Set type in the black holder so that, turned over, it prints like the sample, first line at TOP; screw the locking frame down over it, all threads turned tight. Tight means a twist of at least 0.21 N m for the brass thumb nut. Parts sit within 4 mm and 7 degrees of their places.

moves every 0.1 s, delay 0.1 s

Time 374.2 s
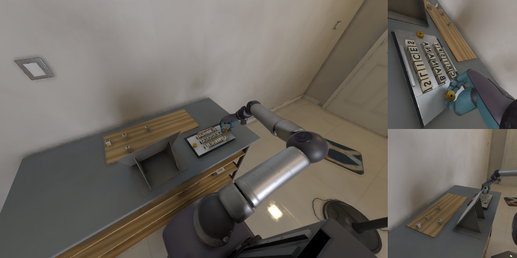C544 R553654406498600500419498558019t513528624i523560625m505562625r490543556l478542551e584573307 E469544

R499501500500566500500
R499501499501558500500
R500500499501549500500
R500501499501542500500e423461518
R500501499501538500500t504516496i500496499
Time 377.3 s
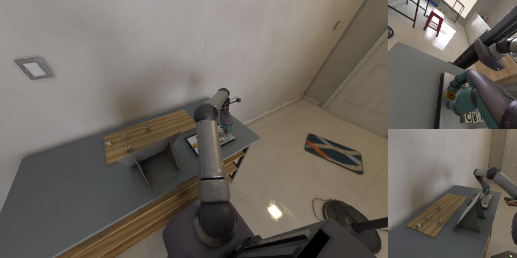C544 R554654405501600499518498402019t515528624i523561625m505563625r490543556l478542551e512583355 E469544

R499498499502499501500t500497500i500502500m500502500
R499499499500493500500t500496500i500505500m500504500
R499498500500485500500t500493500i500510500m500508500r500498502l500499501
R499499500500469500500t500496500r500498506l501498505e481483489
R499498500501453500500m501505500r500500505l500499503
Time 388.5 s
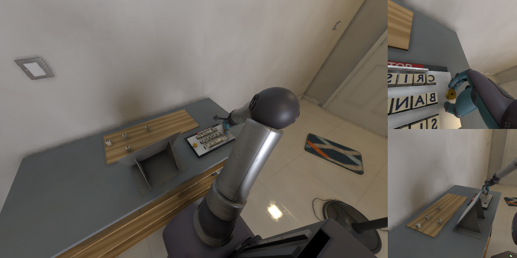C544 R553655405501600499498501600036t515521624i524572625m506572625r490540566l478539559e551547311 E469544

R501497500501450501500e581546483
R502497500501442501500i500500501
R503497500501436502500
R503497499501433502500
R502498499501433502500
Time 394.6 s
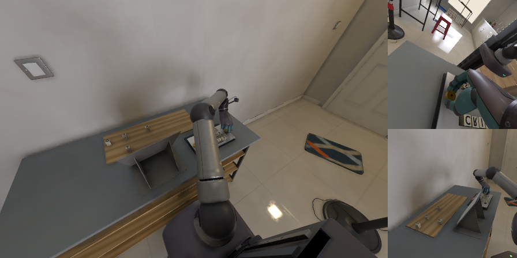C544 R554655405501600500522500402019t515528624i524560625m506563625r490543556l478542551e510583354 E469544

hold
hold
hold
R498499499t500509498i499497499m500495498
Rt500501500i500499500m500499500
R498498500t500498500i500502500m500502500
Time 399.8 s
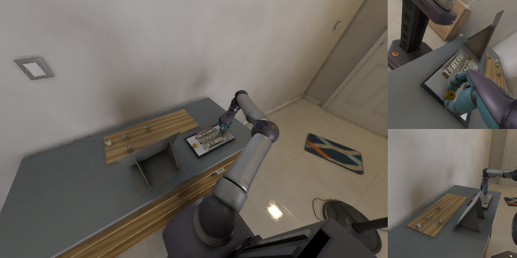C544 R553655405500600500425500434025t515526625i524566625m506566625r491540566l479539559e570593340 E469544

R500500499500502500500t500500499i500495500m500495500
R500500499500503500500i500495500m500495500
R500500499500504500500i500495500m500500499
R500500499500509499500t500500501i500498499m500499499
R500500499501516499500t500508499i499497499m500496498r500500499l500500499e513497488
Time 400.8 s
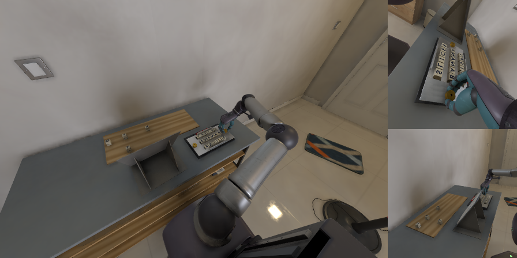C544 R553655406501600500400501497019t515528624i524560625m506562625r491540562l479539556e581585324 E469544

R500500500501567501500r499500497l500500498e508457448
R500500500500568501500t502519494r499500497l500500498
R500500500500568500500
R500500500500568500500r500501497l500501498
R500501499501566500500
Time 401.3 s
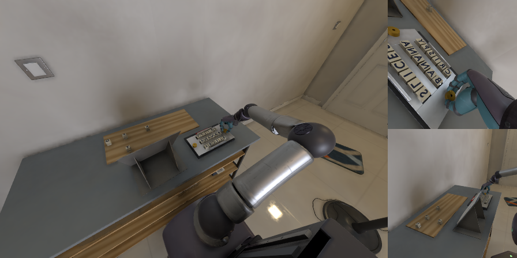C544 R552655406500600499441501581019t515527624i524559625m506562625r490540558l479540553e576563308 E469544

R501501498501558500500
R501501498501550500500i499492497m500490496r500501499l500501499
R501501498501543499500e421466519
R501501498500540499500
R501501498500537500500r500502499e422484521
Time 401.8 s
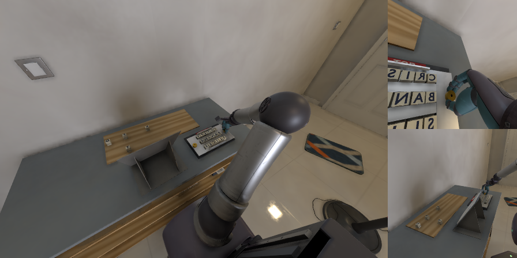C544 R553655406500600500510500599018t513528624i524559625m506563625r490541557l478541551e545545313 E469544

R501501498500536500500e424492521
R501501498500535500500
R500501498499538499500e428505520
R500501498499543499500
R500500498499548499500t505519495e434517520
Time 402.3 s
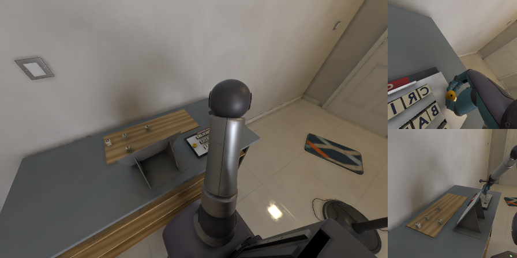C544 R553655406499600500559501580018t514528624i524559625m506562625r490543556l478541551e516544321 E469544

R501500498499555499500
R501500498499561499500
R500500498499565499500
R499500498499567499500e473539536
R499500498499567499500
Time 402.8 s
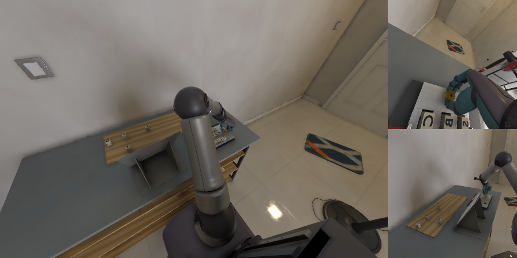C544 R554655406499600501600501507019t516527624i525560625m506562625r490543556l478541551e496556332 E469544

R499500498499567500500
R499500499499567500500
R499500499499566500500
R499500499499565500500
R499500499499561501500
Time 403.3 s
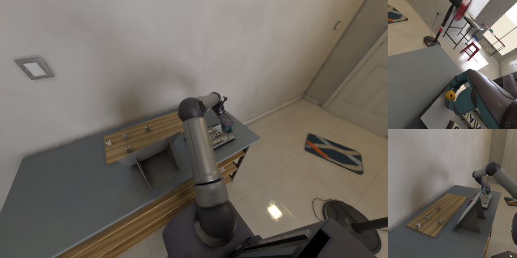C544 R554655406501600501563500422018t515528624i524560625m506562625r490543556l478541551e500575349 E469544

R499500499499549501500
R499500499500535501500t503519494m499488495
R499500499500520501500
hold
hold
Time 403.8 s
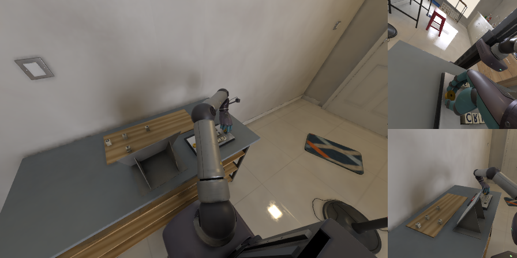C544 R554655405500600500518500402018t515528624i524560625m506562625r490543556l478541551e510583354 E469544

hold
hold
R499499500t502510498i499496499m500494498
Rt499500500i500499500m500499500
R499498500t500498500i500502500m500502500
R499498500500499500500t500496500i500504500m500504500
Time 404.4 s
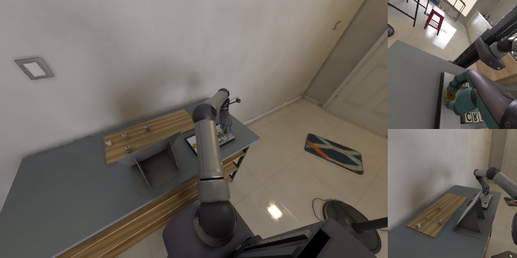C544 R554655405500600500518500402020t515527625i525561625m506563626r490543556l478541551e510583355 E469544

R499498500500493500500t500492500i500511500m500509500r500499502l500499501
R499499500500485500500t500494500i500512499m500509499r500497503l500499504
R499499500500468500500t500497500i499508500m500506500r500498506l500499503
R499499499500453500500t500501500i499502500m500501500r500499504l501499506
R499498499500441500500t500501500r500500503l501499504
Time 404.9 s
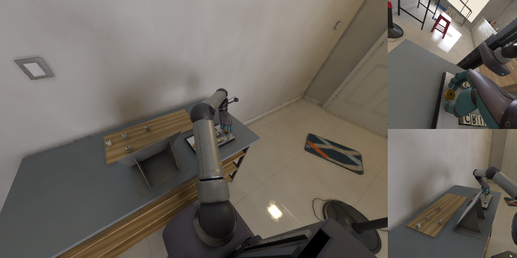C544 R553655406499600500539500408038t515520624i524574625m506573625r490540560l478540554e504579352 E469544

R499498498500436499500r500500502l501499504e467457465
R500498499500434499500r500500502l500500502
R499498499501433499500r500500502
R499499499501432499500r500500502l500500501
R498499498501432499500r500500502
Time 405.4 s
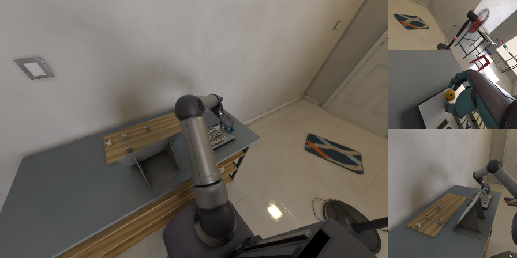C544 R553655406499600500597501476037t515521624i524572625m506572626r490540564l478539559e495560336 E469544

R498499498500432499500
R499499498500433499500
R500500498501439500500
R500500498501445500500
R500499499501451500500
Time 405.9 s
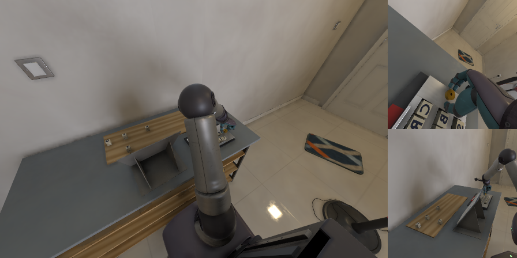C544 R553655406499600499577501564036t515521624i524572625m506572626r490540566l479539560e509546323 E469544

R500499499501457500500e569487479
R500499499501462500500
R499499498501464501500i500496500e570500479
R498499498501465501500i501497499
R497499498501463501500t499505499i501495499m500497499l500500499e578514477
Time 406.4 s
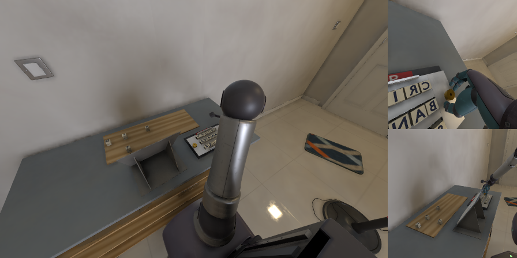C544 R553655406501600499528501596040t516521624i522579626m506572626r490540566l479539560e536543315 E469544

R496499499501460501500t500510498i502491498m500495498r500500498l500500498e580521478
R495499499501457502500t501517496i502486498m500492497r500500497l501500497
R492498498500449502500t501516496i503483498m500492498
R490498497500440502500m500495499r500500497l501501497
R488497496500433503500t501507498i506484499r500500497
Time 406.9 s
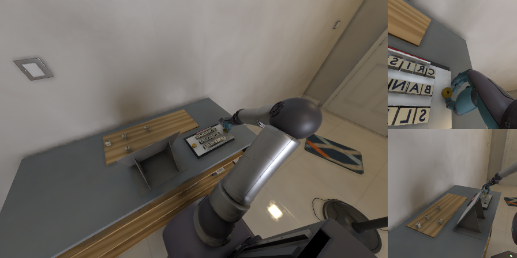C544 R555655406503600500471501596024t516534622i516582625m505564623r490540563l479539557e567556307 E469544

R488498494499429503500t500483504i507490500m501509503r500500502l500500502
R498498499500431502500t505483503i502502501m501510503r500500505l500500503
R499500499500431502500t505484502i501503501m501509502
R502500499500432501500t501495500i500502500m500503500l500500502
R502500499499432501500t500502500
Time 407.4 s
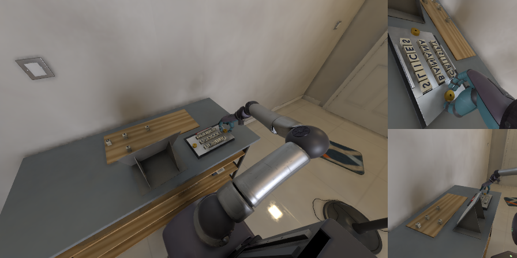C544 R553655406501600501404501529041t516517625i524571625m506573626r491540566l479540558e583581318 E469544

R501500499499434500500t499505500i500501500m500499500l500499501
R500500499498437500500
R500499499498449500500
R500499499498463500500
R500499498499479500500
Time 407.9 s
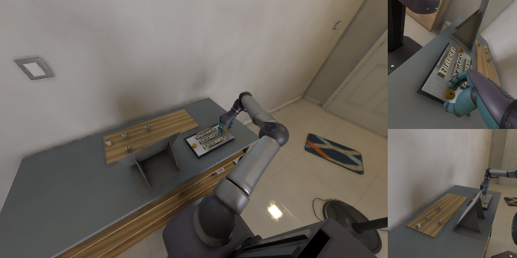C544 R553655406500600501417500445037t515521625i524572625m506572626r491540566l479539560e571592338 E469544

R500499498
hold
hold
hold
R499500498t500506500i500495500m500495500
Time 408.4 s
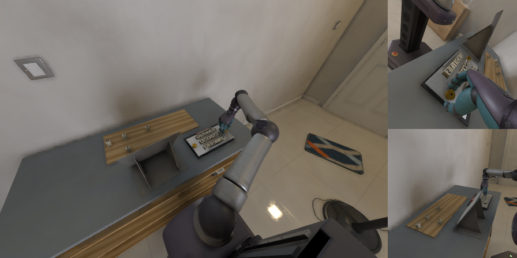C544 R553655406500600500425500434036t515521625i524572625m506572626r491540566l479539560e570593340 E469544

R498500497500499500500
R498501497t500506500i500495500m500494500
Rt500506500i500495500m500494500
R499500499500501500500t500501500i500495500m500494500
R499500499500502500500i500495500m500494500
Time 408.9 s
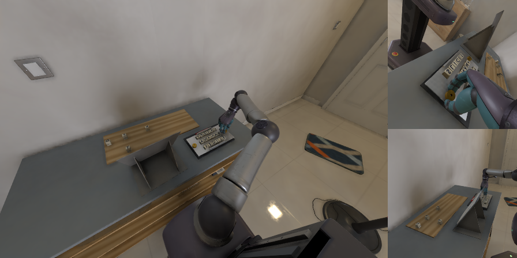C544 R553655405499600500425500434023t515527625i524565625m506564626r491540566l479539560e570593340 E469544

R499500499500503500500i500495500m500500499
R500501499500504499500i500495500
R500500499500509499500
R500500499500517500500t500510498i499497499m500494499r499500499l500500499
R500501499501532500500t501518495i498494497m500491498r500500497l500500498e523492475
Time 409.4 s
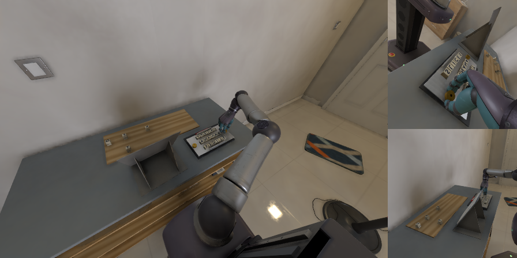C544 R552655405500600499419500442021t515526625i524561626m506564625r490540566l479539559e571592338 E469544

R500501500501547500500t502523492i498491496m499489496l501500497
R499500500501559500500t503522493m499489496r500500497
R499500500500564500500r500500497l501501497
R499500500500567500500
R500500500500568501500t508522493r500500497l500500498
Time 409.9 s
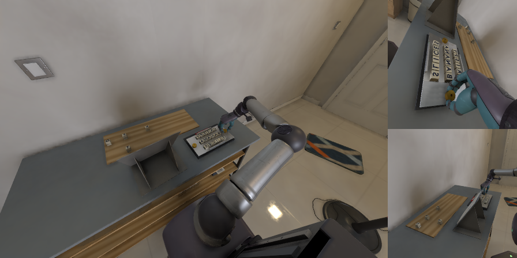C544 R552655406501600500401501515019t508527624i524560625m506563625r490540561l479540555e582582320 E469544

R500500499501568501500t512523493r500500497l500500498
R500500498501568501500
R499501498500568500500t509521494i498489497r500501497l500501498
R498501498500566500500
R499501498501558500500
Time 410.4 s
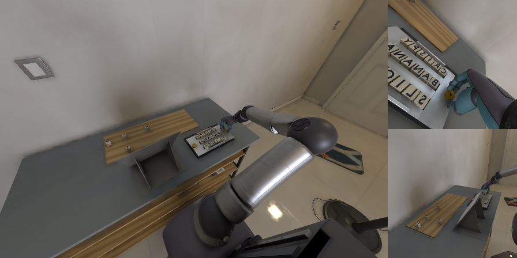C544 R552655406500600499457501590018t512528624i524561625m506561625r491541558l479540552e570558308 E469544

R499501497501550500500t509522493r499501499l500501499e424457513
R499501497501544500500
R499501498500540500500e422477520
R499501498500537500500t510522493r500501499l500501499
R499501498500536500500e423492521
